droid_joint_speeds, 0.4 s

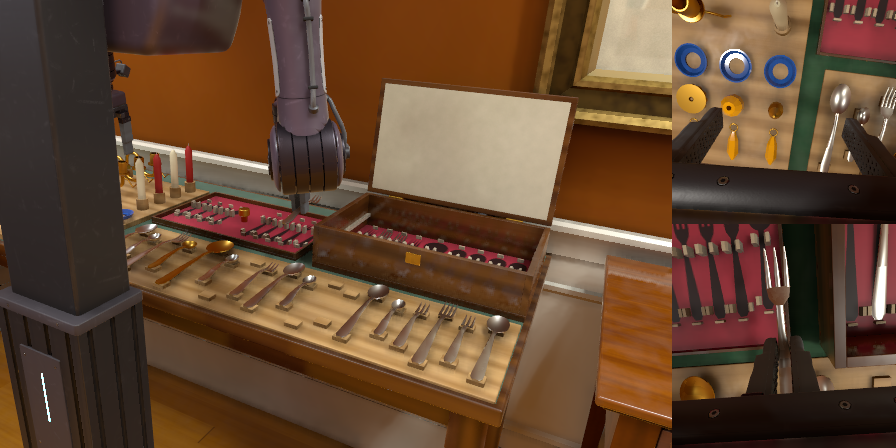R joints -9 13 -32 107 2 -82 33, 390 -82 118, 21 1 -98, -1 -100 -1, 11. L joints -27 -4 18 131 37 -97 -52, 295 362 205, 14 5 -99, 3 -100 -5, 110. Torso joints 918. Base. Camera -560 -612 495, 85 40 -36, 44 -90 5

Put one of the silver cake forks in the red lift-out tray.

[0.64, -0.50, -0.10, -1.04, -0.01, 0.06, 0.00, 0.92, 0.00, 0.00, 0.00, 0.00, 0.00, 0.00, 0.00, 0.00, 0.000, 0.000, 0.000, 0.000]
